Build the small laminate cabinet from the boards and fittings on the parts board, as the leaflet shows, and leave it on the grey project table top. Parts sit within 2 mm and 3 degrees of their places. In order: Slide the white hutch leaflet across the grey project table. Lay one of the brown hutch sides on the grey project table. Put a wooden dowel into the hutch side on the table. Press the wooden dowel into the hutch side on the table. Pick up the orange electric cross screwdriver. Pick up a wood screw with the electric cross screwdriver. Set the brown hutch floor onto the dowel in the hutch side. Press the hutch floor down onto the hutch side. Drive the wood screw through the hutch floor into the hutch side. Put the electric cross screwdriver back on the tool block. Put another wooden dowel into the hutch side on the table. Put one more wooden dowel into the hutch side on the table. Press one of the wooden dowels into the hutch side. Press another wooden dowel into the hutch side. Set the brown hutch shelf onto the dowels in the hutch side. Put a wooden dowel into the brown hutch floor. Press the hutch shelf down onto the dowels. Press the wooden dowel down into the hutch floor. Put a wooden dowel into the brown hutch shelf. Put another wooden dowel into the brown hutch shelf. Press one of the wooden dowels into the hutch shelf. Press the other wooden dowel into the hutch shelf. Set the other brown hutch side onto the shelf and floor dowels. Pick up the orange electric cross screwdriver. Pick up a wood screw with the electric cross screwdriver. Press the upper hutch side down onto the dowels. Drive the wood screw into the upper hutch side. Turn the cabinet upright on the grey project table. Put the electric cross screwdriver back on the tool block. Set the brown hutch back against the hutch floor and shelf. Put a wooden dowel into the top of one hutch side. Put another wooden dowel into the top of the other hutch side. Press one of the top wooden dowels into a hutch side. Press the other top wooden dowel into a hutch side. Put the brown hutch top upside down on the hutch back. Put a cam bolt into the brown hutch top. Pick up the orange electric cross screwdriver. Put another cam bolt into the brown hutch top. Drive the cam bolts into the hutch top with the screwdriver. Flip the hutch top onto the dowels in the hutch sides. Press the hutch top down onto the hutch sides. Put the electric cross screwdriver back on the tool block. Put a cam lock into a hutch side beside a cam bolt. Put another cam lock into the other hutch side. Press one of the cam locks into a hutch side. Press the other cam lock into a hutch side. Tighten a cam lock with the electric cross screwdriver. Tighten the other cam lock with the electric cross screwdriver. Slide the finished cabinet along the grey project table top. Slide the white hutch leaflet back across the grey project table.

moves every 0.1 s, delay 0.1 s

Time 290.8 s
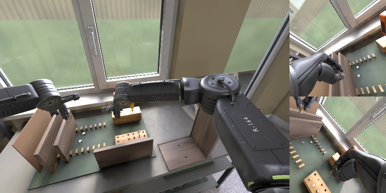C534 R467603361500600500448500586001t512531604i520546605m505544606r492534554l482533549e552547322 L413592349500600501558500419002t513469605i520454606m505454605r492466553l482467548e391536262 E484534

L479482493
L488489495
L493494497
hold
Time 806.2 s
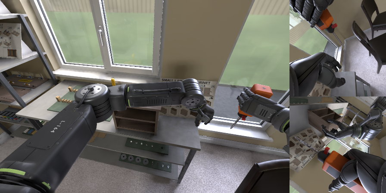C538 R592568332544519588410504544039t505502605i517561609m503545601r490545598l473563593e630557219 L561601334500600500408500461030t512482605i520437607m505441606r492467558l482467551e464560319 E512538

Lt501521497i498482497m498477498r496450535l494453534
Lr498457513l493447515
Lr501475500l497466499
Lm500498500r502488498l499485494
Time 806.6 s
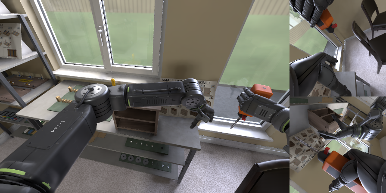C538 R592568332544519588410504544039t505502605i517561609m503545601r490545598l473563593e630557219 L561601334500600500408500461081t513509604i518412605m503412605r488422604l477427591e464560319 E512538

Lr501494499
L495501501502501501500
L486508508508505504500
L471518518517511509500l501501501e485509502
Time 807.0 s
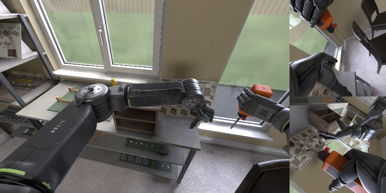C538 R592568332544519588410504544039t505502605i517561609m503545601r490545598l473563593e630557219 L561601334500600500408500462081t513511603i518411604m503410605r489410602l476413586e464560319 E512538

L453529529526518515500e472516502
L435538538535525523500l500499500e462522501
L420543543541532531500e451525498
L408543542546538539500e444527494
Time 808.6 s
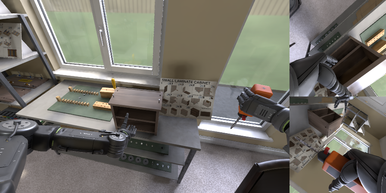C538 R593568332544519588410504544039t505502606i517561609m503545601r490545598l473563593e631557219 L481623356518492598496400493081t513511603i518411604m503410605r489410602l477413586e406579301 E512538

L499499499501500500500
hold
hold
L502499510t499492501i500503501m500504500r500503500l500503502
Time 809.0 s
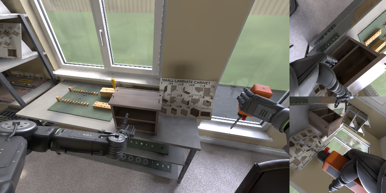C538 R593568332544519588410504544039t505502606i517561609m503545601r490545598l473563593e630557219 L480623355519491598498400491081t513511603i518411604m503410605r489410602l476413586e405579301 E512538

L504499522t499486501i500509501m500509500r500509500l500507504
L506498532t500485501i500512501m500512500r500511500l500510505
L506498535t500487500i500511500m500512500r500511500l500510504
L506499532t500494500i500510500m500512500r500511500l501511502
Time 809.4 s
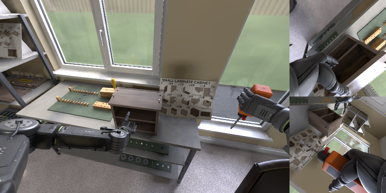C538 R593568332544519588410504544039t505502606i517561609m503545601r490545598l473563593e630557219 L482623361519491598498400491066t513498604i517421606m503419605r489419602l476419590e408579303 E512538

L505498527t500494500i500510500m500511500r500511500l501507501
L504498520t500494500i500501500m500501500r500506500l500503500
L502498514t500492500i500499500m500499500r500504500l500502500
L501499508t500501500i500501500m500501500
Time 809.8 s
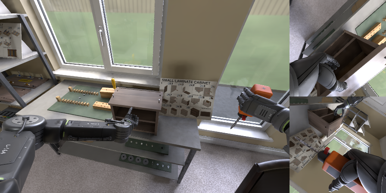C538 R593568332544519588410504544039t505502606i517561609m503545601r490545598l473563593e630557219 L484623371519491598498400491045t513489604i517431606m503431605r489431602l477430592e411578306 E512538

Lt500499500i500504500m500504500l500501500
Lt500502500i500501500m500502500
Lt500499500i500500499
Lt500501500i500501500m500501500
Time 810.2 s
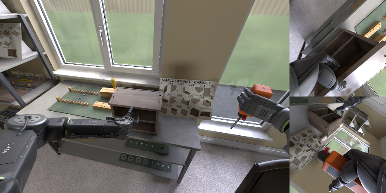C538 R593568332544519588410504544039t505502606i517561609m503545601r490545598l473563593e630557219 L484623373519491598498400491043t513487604i517432605m503432606r489433602l477432592e412578306 E512538

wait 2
L501499509
L503498518
L504497526
L505497528
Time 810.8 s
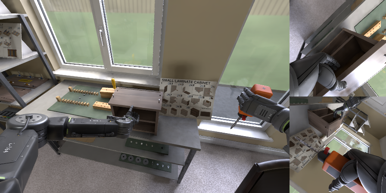C538 R593568332544519588410504544039t505502606i517561609m503545601r490545598l473563593e630557219 L485623376519491598498400491042t513488604i517433606m503433606r489433602l477432592e414578307 E512538

L505496528
L505496528
L505496528
L504496527
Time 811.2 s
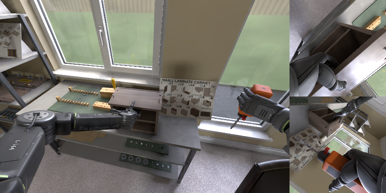C538 R593568332544519588410504544039t505502606i517561609m503545601r490545598l473563593e630557219 L487622386519491598498400491042t513488604i517433606m503433606r489433602l477432592e418577310 E512538

L503497518
L501498509
hold
hold
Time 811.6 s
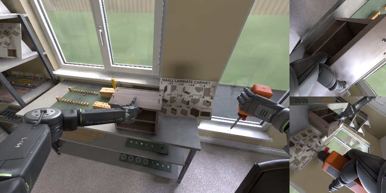C538 R593568332544519588410504544039t505502606i517561609m503545601r490545598l473563593e630557218 L488621393519491598498400491042t513488604i517433606m503433606r489433602l477432592e422577312 E512538

hold
Lt500495500i500505500m500505500r500505500l500504500
hold
Li500506500m500506500r500506500l500504500
Lt500496500i500506500m500506500r500506500l500504500
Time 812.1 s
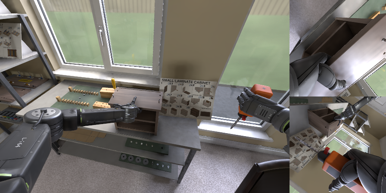C538 R593568332544519588410504544038t505502606i517561609m503545601r490545598l473563593e630557219 L488621393519491598498400491035t513485605i517437606m503437606r489437603l477435592e422577312 E512538

Lt500496500i500506500m500506500r500506500l500504500
Lt500496500i500507500m500506500r500506500l500504500
Lt500496500i500507500m500506500r500506500l500504500
Lt500496500i500507500m500506500r500506500l500505500
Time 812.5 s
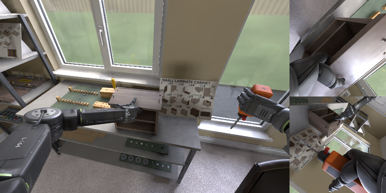C538 R593568332544519588410504544038t505502606i517561609m503545601r490545598l473563593e630557219 L488621393519491598498400491024t513480605i517444606m503444606r489444603l477439592e422577312 E512538

Lt500495500i500507500m500506500r500506500l500505500
Lt500495500i500502499m500501499r500506499l500506500
Lt500495500r500501499l500506500
Lt500490497i500509497m500505498r500503499l500508500
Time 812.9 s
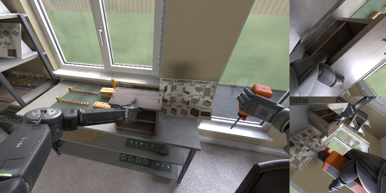C539 R593568332544519588410504544038t505502606i517561609m503545601r490545598l473563593e630557218 L488621393519491598498400491014t513476605i517449606m503449606r489450603l477446592e422577311 E512538

Lt503471487i499522492m500512496r501506498l500509500
Lt507457471i498531484m501517492r501509497l501504499
Lt508453464i498531482m501516492r501509496l502505498
Lt509452463i498532481m500516492r501508497l502505498
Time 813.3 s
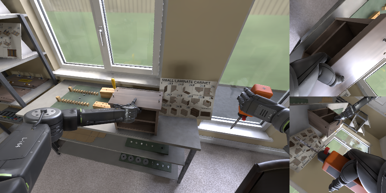C539 R593568332544519588410504544038t505502606i517561609m503545601r490545598l473563593e630556218 L488621393519491598498400491010t513474605i517452606m504451605r489451602l476452593e422577312 E512538

Ll501504499
Lm496517491
L499499499
hold
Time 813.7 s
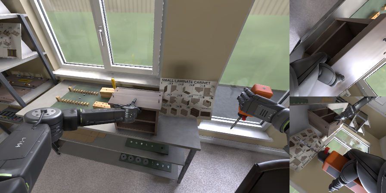C538 R593568332544519588410504544038t505502606i517561609m503545601r490545598l473563593e630556218 L488621393519491598499400491009t514474604i518452606m508451605r489451602l477452592e422577312 E512538

hold
Lm499516491l502505498
hold
L500498499
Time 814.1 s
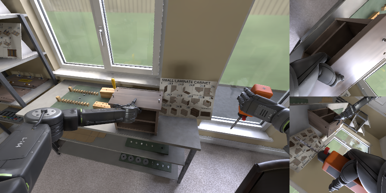C538 R593568332544519588410504544038t505502606i517561609m503545601r490545598l473563593e630556218 L488621393519491598499400491009t513473604i518452606m506451605r489451602l477452592e423577312 E512538

hold
L500498499
Lm497517491l502504499
L500499498500501499500
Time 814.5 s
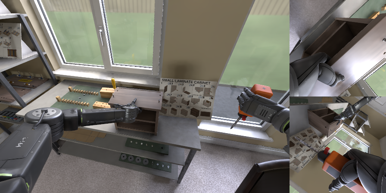C539 R593568332544519588410504544038t505502606i517561609m503545601r490545598l473563593e630556218 L488621393519491598499400491009t514473604i518452606m507451605r489451602l477452592e423577312 E512538

hold
Lm501516492r500496500l501495500
L499498499r500493500l501491500
L499498499m503517491r500491499l501489499
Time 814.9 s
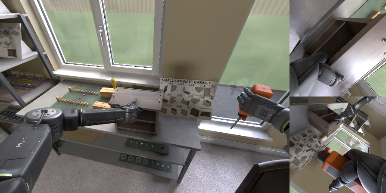C538 R593568332544519588410504544038t505502606i517561609m503545601r490545598l473563593e630556218 L488621393519491598499400491009t513473604i518451606m500451606r489449602l478449592e423577312 E512538

Lm505518490r501494500l500496500
L499498499500500499500r501500500l500502500
Li497534480r500504501l500505500
hold
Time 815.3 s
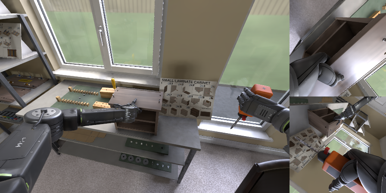C538 R593568332544519588410504544038t505502606i517561609m503545601r490545598l473563593e630556218 L488621393519491598498400492009t514472604i518451607m503450606r490444602l478444592e422577312 E512538

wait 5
L498499499
hold
hold
L498493499
L498486499
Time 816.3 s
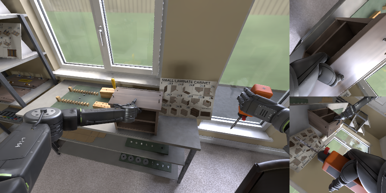C538 R593568332544519588410504544038t505502606i517561609m503545601r490545598l473563593e630557218 L488621393519492598498400492009t514472604i518450607m503450606r489447603l478447592e422577312 E512538

L499476499
L499468499500500498500
L499463498499500494500
L499461499497500490500e490480500
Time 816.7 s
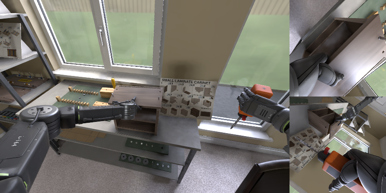C539 R593568332544519588410504544038t505502606i517561609m503545601r490545598l473563593e630556218 L488616393519492598498400492009t515470603i518449607m503449606r489447603l478447592e421574311 E512538

L499462499495500485500e487480498
L499464499494501482500
L498465498494501481500
L498466498494501481500
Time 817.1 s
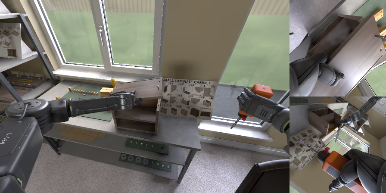C539 R593568332544519588410504544038t505502606i517561609m503545601r490545598l473563593e630556218 L488604393518495598483401498008t516470603i518448607m503450606r489447603l478447592e417567311 E512538

L498466498494501481500
L499468499495501480500
L499470499495500480500
L499472498495500480500
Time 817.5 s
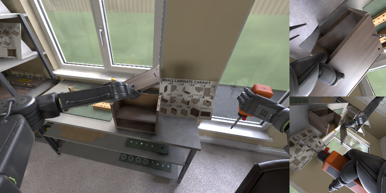C539 R593568332544519588410504544038t505502606i517561609m503545601r490545598l473563593e630556218 L488593393519498598462408505008t517470603i518448607m503450606r489447603l478447592e412563309 E512538

L498475498495500480500
L499476498496501480500
L498478499496501480500
L499480499497500480500
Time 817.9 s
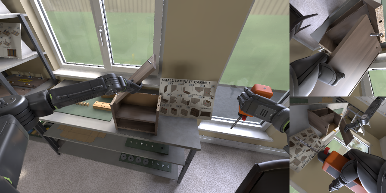C539 R593568332544519588410504544038t505502606i517561609m503545601r490545598l473563593e630556218 L488585393518501598442419511008t518469603i518448607m503450606r489447603l478447592e409562307 E512538

L499482499497500480500
L499484498497500480500
L499485498497500480500
L499486498497500479500
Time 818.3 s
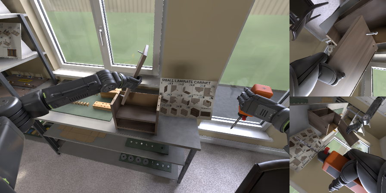C539 R593568332544519588410504544038t505502606i517561609m503545601r490545598l473563593e630556218 L488580393519501598425435515007t520469603i518448607m503452606r489447603l478447592e406563306 E512538

L499487498497500480500
L499489498497500480500
L499489498497500480500
L500491498497500479500
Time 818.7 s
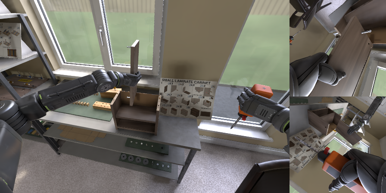C539 R593568332544519588410504544038t505502606i517561609m503545601r490545598l473563593e630556218 L488576393519501598412455517006t523469603i518448607m503454605r489447603l478447592e404565304 E512538

L499491498497500479500r500501500l499501500
L499493498497500480500m501513492
L499494498497500480500t496458466
L499494498497500480500t494459467i497536480m501510494
